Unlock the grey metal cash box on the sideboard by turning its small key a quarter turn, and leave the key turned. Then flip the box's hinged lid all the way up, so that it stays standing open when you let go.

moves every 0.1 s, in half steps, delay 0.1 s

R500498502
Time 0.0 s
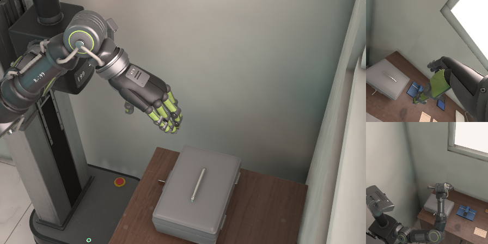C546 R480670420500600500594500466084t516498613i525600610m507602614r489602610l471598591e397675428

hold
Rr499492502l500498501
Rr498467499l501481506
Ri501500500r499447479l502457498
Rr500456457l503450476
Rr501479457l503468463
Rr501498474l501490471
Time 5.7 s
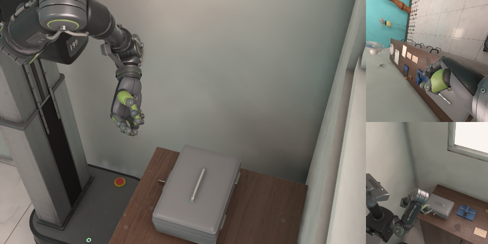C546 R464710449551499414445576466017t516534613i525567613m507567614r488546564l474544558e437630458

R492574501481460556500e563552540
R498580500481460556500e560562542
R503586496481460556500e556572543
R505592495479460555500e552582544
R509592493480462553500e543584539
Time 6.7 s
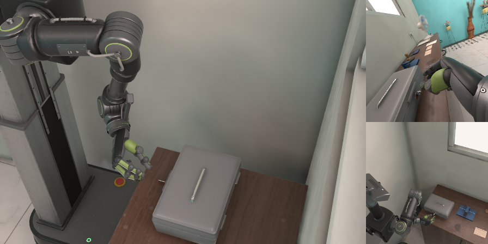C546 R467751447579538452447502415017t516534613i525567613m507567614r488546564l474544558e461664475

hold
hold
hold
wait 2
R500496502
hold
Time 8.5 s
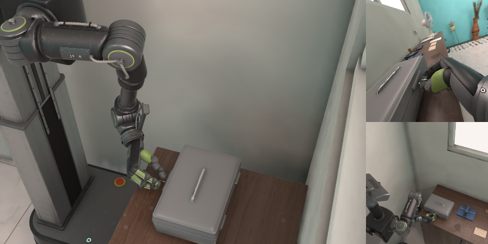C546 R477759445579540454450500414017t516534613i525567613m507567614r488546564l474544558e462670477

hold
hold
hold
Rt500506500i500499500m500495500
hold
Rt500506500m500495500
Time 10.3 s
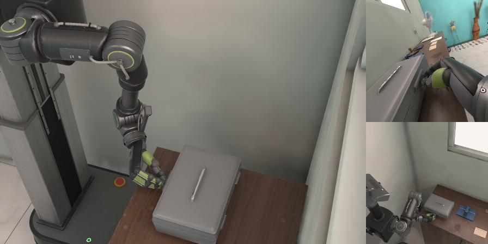C546 R478760445579540454450500414003t516542613i525561612m507560615r488546564l474544558e461670476

Rt502513495i500499500m499492496r500500499l500500499
Rt504525488i499492498m499486493r500500497l500500498
Rt506532482i498486496m498482491l501500498
R498498502502500498500l501500498
R498498500509500497500t506530483i499491497m495480490r500500498l501500498
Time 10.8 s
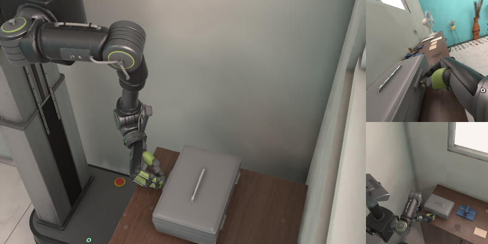C546 R479760445579541454450500414000t516546612i525557611m509558614r488546562l474544557e462671476

R496500497519502495500r500500498
R497500495528502490500i499494498m497479489r500500498l500500498
R497500493532502489500i499498499m497478488r500500498l500500498
R497502493532502489500t507531483i499497499m496475487r500500498
R497502495532502489500e486470461
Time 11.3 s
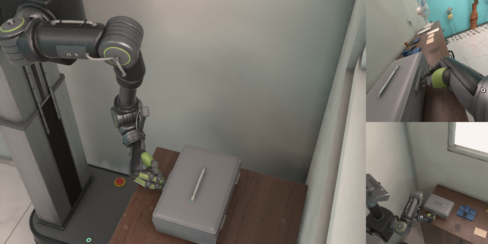C546 R478759444581543460450518415000t515547611i524552610m507559615r488546559l475544554e460664472

R496504497534502489500r500500498l500500498
R499504496534502489500t508531483i499493497m497477487
R498504498534502489500
R498504498530500490500
R500504500523500493500
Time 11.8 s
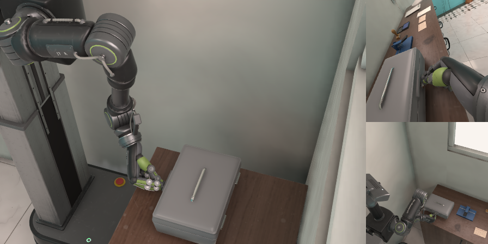C546 R478760443585544471451546426000t515548612i525553610m507558616r488546557l475544552e456656463

R500502502515500496500
Rm497475486r500501499l500501500
hold
R501502504502500500500
hold
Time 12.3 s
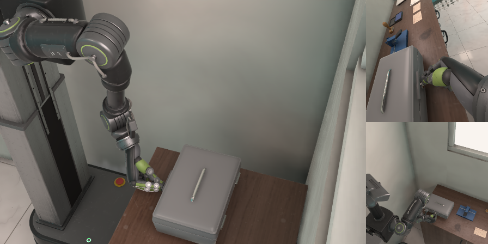C546 R477760442587544476453555431000t515548612i525553610m507558616r488547556l475544551e454654459

hold
R499500506t506524488i498495498m498481490r500501499
Rt502508497i499498499m499493497r500501500
R497500506t500499500i500501500m500501500r500499500
R495500507t500499500r500499500
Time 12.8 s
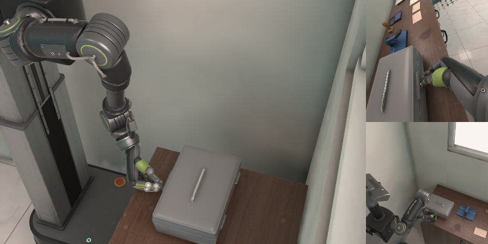C546 R477760442586544476453556432000t515546612i525554610m507559616r488548555l474545551e453653459

R491500509t500499501i500502501m500501500
R486500510t500498500i500502501m500501499
R480500513t500494501i500507502m500506499r500500501l500500501e501508496
R477498517502502498500t501487501i501513503m500511498r500500503l500499502e499506494
R486488526509508493500t501483501i501519502m500514498l500499504e493494491
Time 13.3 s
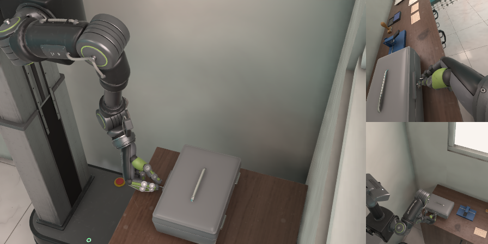C546 R474760444586544476453556432004t515542613i526560612m507564616r488547556l474545552e453654459

R499478532516516486500i500515501m500509499r500500505e488484488
R509482534521520483500t501493500i500507501m500503500e486488484
R513490532521520483500i500502500r500500504l500500501e489496482
R520496529523520483500t500499500l500500503
R524498526523520483500t500499500r500500502
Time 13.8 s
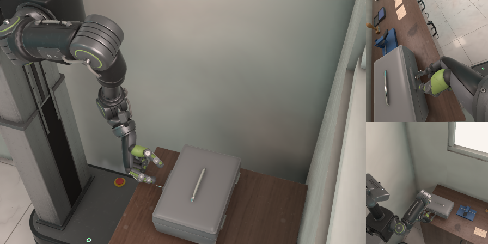C546 R475757452588538470452572449030t516528613i526573614m507574614r488546562l474544556e451652456

R530500515521518485500
R529500507516514488500
R520500501509508493500
hold
hold
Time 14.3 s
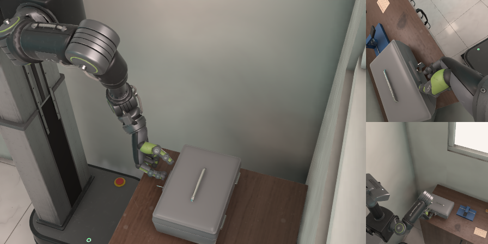C546 R481757454587533464454582466030t516527613i526574614m507573615r488546564l474544558e449652452

hold
hold
Rt500493500i499498500m500508500r500495498l501496499
Rt500479500m499513501
R500498502t501472500m499513501r500495499l501497500
Rt501476499m500512500r500497501l501498501
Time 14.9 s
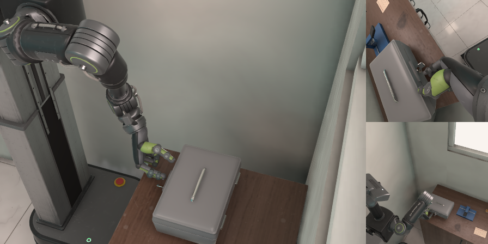C546 R481757454587534464454582466046t516515614i525572614m506583615r488542562l475540558e449652452

Rt500483498m500510499r500497502l501498502
Rr500498502l501498502
Rl501499502
hold
hold
R506498501
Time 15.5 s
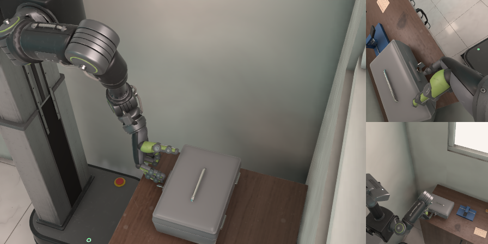C546 R481757454587534464454582466074t516493612i525572614m506594614r488539565l476538560e449652452

R512498498
R521498497
R523498497
R519490497e495494495
R509482497
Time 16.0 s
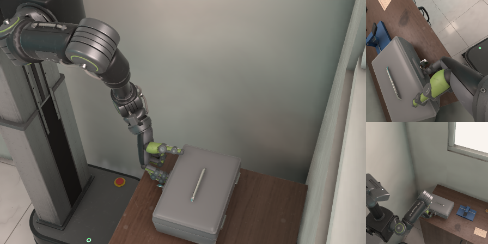C546 R485757453587533464454582466074t516493612i525572614m506595614r488539565l476538560e449652453

R503474496
R501468492i500497500
R500466486i500493500
R497468479i501492499
R494474475i501492499
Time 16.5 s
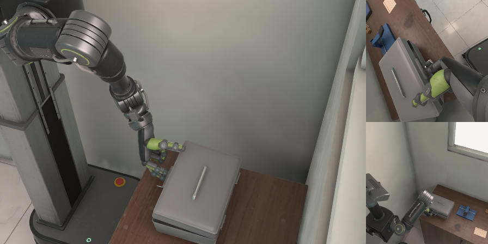C546 R485750451587534464454582466074t516493612i524572614m506595614r488539565l476538560e445646451

R492480470i501494499
R492492472i500494499
R492502476i499494499e486502484
R492510485i499495499
R493514491i498497500
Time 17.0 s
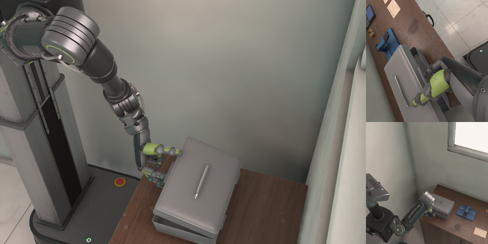C546 R483748444587534464454582466070t516493612i525564613m506594614r488539565l476538560e440642448

R495518493i498501501
R497520493i499505501m501506499
R497522495i501511501m500512498
R496520497i503511501m499512498
R496516497i505511500m497513498
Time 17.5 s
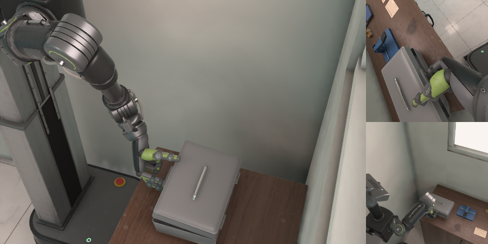C546 R482752443587533464455582466072t516493612i523572614m508590615r488539565l476538560e441645447

Ri506508500m496514498
Ri505501500m495514498
Rm494514498
Rm493514498
hold
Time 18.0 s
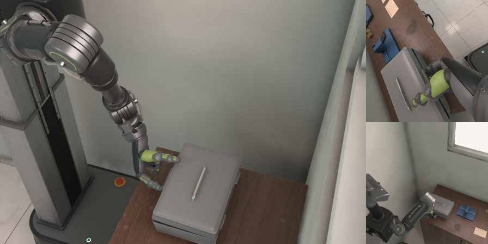C546 R482752442587533464454582466075t516493612i530580614m506589615r488539565l476538560e442646447

hold
R500502502m496514498
R504492503m497514498
R508472501m499514498
R514448500m502514498e473458504
R525424496m504505499e460440510
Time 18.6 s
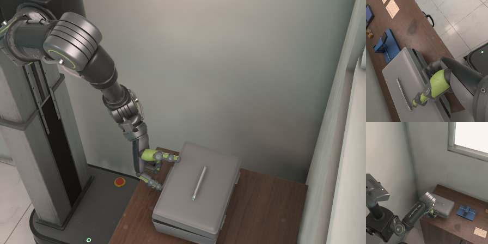C546 R482750442587534464454582466080t516493612i530580614m503598614r488539565l476538560e440643447

R535408493m503495500e451428519
R549404487m501491501e453432529
R559408485e459442532
R570416480m500496501e473458532
R576424477e486472528
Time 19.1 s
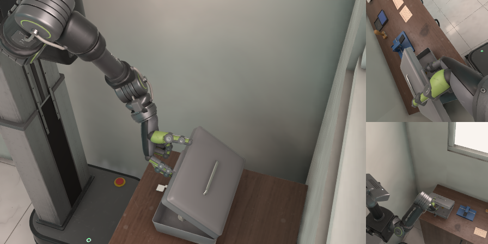C546 R491729439587534464454582467079t516493612i530580614m507597614r488539565l476538560e429628452

R581438474i501498500e503488519
R581452474i502499500e515502508
R577466475i503500500e522514501
R568476478498498500500i503500500e525520498
R564484480e527524494
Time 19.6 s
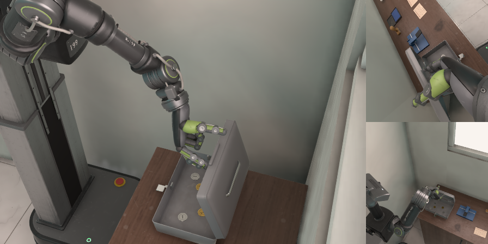C546 R511714432587534464454582467078t516493612i532579614m507595614r488539565l476538560e430625456

R560490481
R549496485
R536498489
R519498495
hold
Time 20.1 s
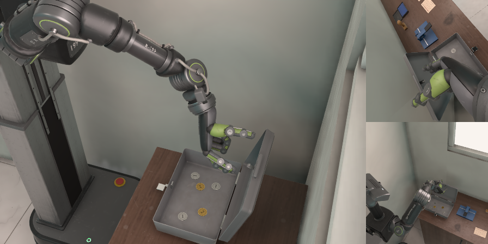C546 R525712427587534465454582466078t516493612i534579614m507595614r488539565l476538560e437632455

hold
hold
hold
R480496509t500510501i497509499m500502500r500506499l498505496
R459494518t500505501i493521496m500507500l498506498
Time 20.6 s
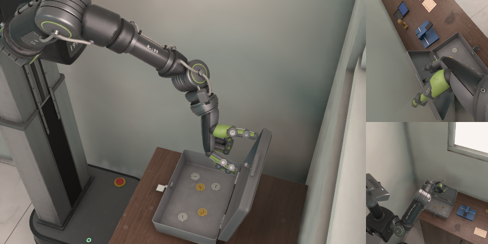C546 R526712426587534465455582466078t516493612i534579614m507595614r488539565l476538560e438632455

R435492526m500507500e461466504
R418492532i495515497r500503500e451462505
R410492535l500501500e444460508
R412492533e446464510
R429494527e454472507
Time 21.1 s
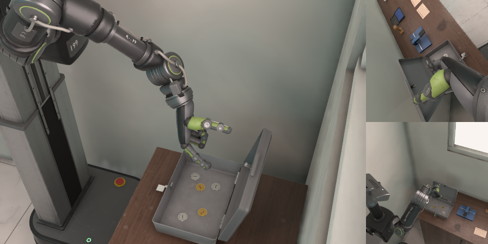C546 R510711432588533465455582465084t516498613i527599610m507602615r488546564l474544558e427624457

R448496520e467482505
R472498512
hold
hold
hold
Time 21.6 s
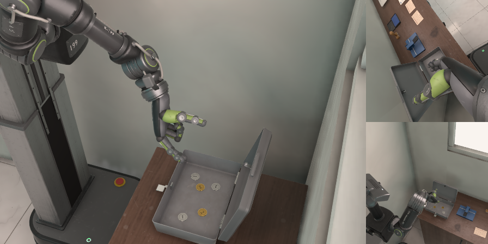C546 R498710436587533465455582466084t516498613i526600609m507602615r488546564l474544558e420619458

hold
R499498504
hold
hold
hold
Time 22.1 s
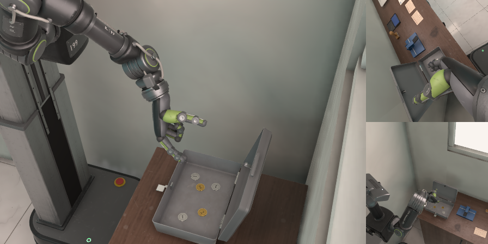C546 R498710436587533465455582466084t516498613i526600609m507602615r488546564l474544558e420619458

hold
hold
hold
hold
hold
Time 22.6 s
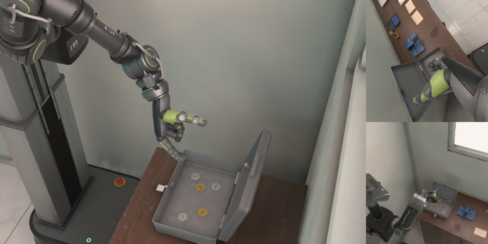C546 R498710436587533465455582466084t516498613i526600609m507602615r488546564l474544558e420619458

done
